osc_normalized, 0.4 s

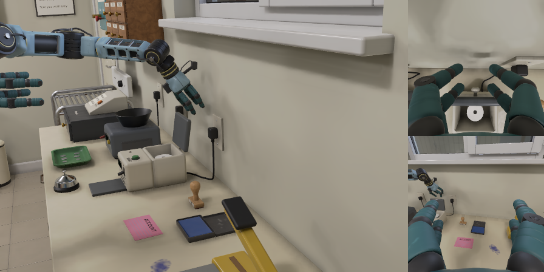R 454 -26 1291, 57 82 -7, 82 -57 0, 112, tips 19 -66 131, 19 66 131, -19 66 131, -19 -66 131. L 491 646 1101, 37 37 -85, 71 -71 0, 40, tips 18 28 131, 19 -28 131, -19 -28 131, -19 28 131. Camera 1165 -709 1447, -41 87 -29, 91 41 -5

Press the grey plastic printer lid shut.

[-0.002, -0.002, 0.000, 0.000, 0.000, 0.000, -1.00, 0.000, 0.000, 0.000, 0.000, 0.000, 0.000, 0.000, 0.000, 0.000, 0.000, 0.000, 0.000, -0.083, -0.082, -0.113, 0.000, 0.000, 0.000, 0.28, 0.000, 0.000, 0.000, 0.000, 0.000, 0.000, 0.000, 0.000, 0.000, 0.000, 0.000, 0.000]
